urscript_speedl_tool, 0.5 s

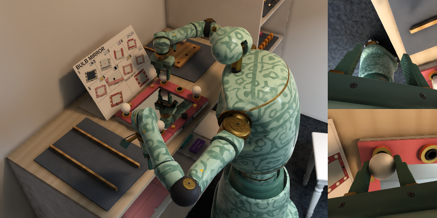R -62 1168 1502, 0 100 -1, 89 0 -46, 42. L -115 1100 915, -1 100 1, -27 -1 96, 72. Base. Camera 2029, -4 68 73, 100 5 0

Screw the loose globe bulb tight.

speedl(in_tool([0.000, 0.000, 0.000, 0.00, -0.01, 0.00]), a=5) # right
rq_move(117) # right
speedl(in_tool([0.000, 0.000, 0.000, 0.00, 0.00, 0.00]), a=5) # left
rq_move(88) # left
set_base([0.000, 0.000, 0.000])
